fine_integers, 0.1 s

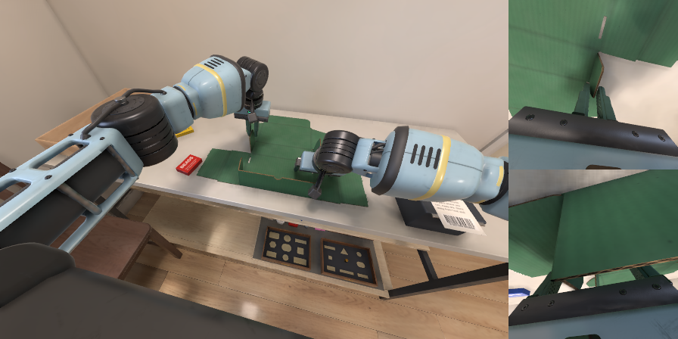R 617 -89 18, 53 1 -85, -2 100 0, 100. L 724 137 57, 14 2 -99, -2 100 1, 14. Base. Camera 219 17 429, 65 15 -74, 22 -98 0
61730,-8926,1809,-256,25831,89,10020,72381,13749,5681,-308,29965,247,1408,0,0,0

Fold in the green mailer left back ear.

61746,-9011,432,-251,25811,71,10025,72564,13738,5473,-311,29973,245,1408,5,-6,0
